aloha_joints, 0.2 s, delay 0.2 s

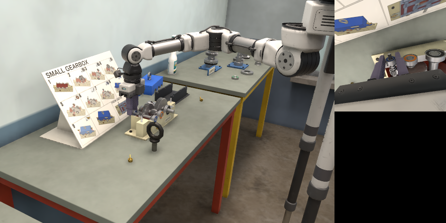R joints 42 91 -97 89 92 -83 -123, 801 23 73, -2 1 -100, -19 -98 -1, 26. Torso joints 591. Base. Camera 360 1086 569, 25 -88 -40, -96 -29 5
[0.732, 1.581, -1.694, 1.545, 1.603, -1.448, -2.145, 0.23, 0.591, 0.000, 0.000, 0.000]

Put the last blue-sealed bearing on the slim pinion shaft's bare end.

[0.725, 1.576, -1.693, 1.533, 1.610, -1.460, -2.151, 0.30, 0.591, -0.001, 0.000, 0.000]
